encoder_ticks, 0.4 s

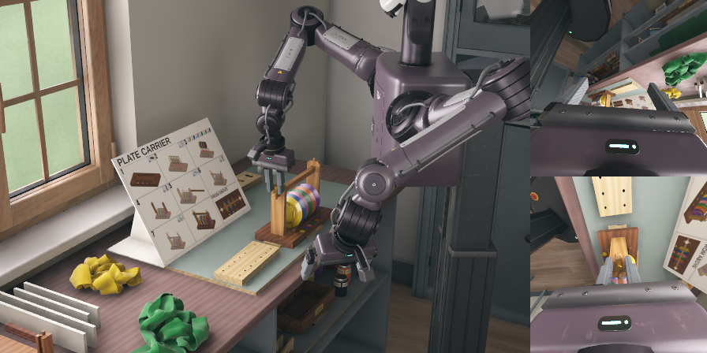R joints 119 40 -132 123 -69 9 -75, 375 -213 183, -7 -13 -99, 87 -49 0, 22. L joints 38 131 -68 131 -34 40 34, 258 366 239, 15 -55 -82, 96 27 0, 110. Torso joints 777. Base. Camera 387 1724 973, 1 -93 -36, -100 -1 0
3401,2501,552,3444,1268,2151,1191,22,2476,3539,1271,3542,1662,2507,2437,110,777,0,0,2048

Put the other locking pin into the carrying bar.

3435,2506,563,3455,1250,2184,1193,22,2476,3539,1270,3542,1662,2507,2437,110,777,0,0,2048
